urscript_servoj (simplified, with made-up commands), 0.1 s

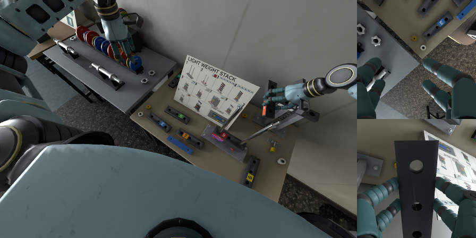R joints 96 58 -107 88 107 -61 -74, 550 -269 259, 15 31 -94, -16 94 29, 43, tips 19 -29 130, 19 30 131, -19 29 131, -19 -28 131. L joints 99 73 -82 104 -84 105 -118, 445 355 402, 0 1 -100, -87 -49 -1, 58, tips 19 17 131, 19 -57 131, -19 -57 131, -19 17 131. Torso joints 774. Base. Camera 115 21 713, 41 15 -90, 34 -94 0
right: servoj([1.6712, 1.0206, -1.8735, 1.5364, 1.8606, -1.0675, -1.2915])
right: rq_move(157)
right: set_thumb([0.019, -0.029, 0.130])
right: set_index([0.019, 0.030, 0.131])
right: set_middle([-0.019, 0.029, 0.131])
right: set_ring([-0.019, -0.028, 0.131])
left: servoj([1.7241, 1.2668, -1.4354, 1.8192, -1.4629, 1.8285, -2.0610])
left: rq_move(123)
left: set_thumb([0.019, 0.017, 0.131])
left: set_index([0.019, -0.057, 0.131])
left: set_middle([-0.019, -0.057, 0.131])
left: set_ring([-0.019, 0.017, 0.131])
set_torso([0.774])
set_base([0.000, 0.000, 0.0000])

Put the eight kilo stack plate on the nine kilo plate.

right: servoj([1.7343, 1.1056, -1.8118, 1.6936, 1.8860, -1.0083, -1.2099])
right: rq_move(191)
right: set_thumb([0.019, 0.004, 0.117])
right: set_index([0.019, -0.018, 0.105])
right: set_middle([-0.019, -0.017, 0.105])
right: set_ring([-0.019, 0.017, 0.106])
left: servoj([1.7029, 1.2646, -1.4275, 1.7595, -1.3811, 1.8011, -2.1234])
left: set_index([0.019, -0.058, 0.131])
left: set_middle([-0.019, -0.058, 0.131])
set_base([0.000, 0.000, -0.0001])
